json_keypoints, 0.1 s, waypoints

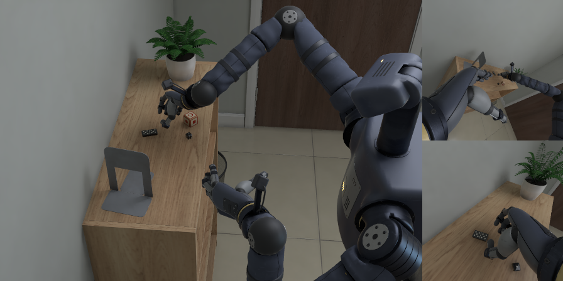R 648 -340 52, 51 16 -84, 30 -95 0, 23, tips 16 20 106, 17 73 107, 6 43 73, -10 40 66, -22 39 59. L 395 88 262, -19 -95 -23, -98 17 11, 96, tips 15 12 123, 21 -106 124, 4 -106 125, -13 -107 122, -28 -104 102. Camera 376 990 1150, 6 -75 -66, -100 -9 0
{"right": {"points": [586.9, -359.5, 153.4, 641.5, -319.6, 52.0, 654.6, -360.4, 52.0], "thumb": [15.7, 20.1, 106.1], "index": [16.6, 72.7, 107.3], "middle": [6.3, 43.2, 73.4], "ring": [-10.2, 40.1, 65.5], "little": [-21.5, 39.5, 59.2]}, "left": {"points": [418.3, 202.0, 289.9, 338.5, 97.4, 268.5, 452.2, 77.7, 255.8], "thumb": [15.0, 11.9, 123.1], "index": [21.1, -105.6, 124.2], "middle": [4.0, -106.2, 125.3], "ring": [-12.6, -106.9, 121.5], "little": [-28.2, -104.4, 102.2]}}

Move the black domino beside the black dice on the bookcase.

{"right": {"points": [587.3, -359.4, 152.3, 642.1, -319.5, 51.1, 655.1, -359.4, 51.1], "thumb": [15.3, 19.0, 106.3], "index": [16.5, 71.5, 107.2], "middle": [6.3, 43.2, 73.6], "ring": [-9.8, 40.3, 65.4], "little": [-21.4, 38.4, 59.2]}, "left": {"points": [418.7, 202.9, 289.5, 339.0, 98.2, 268.3, 452.6, 78.5, 255.5]}}
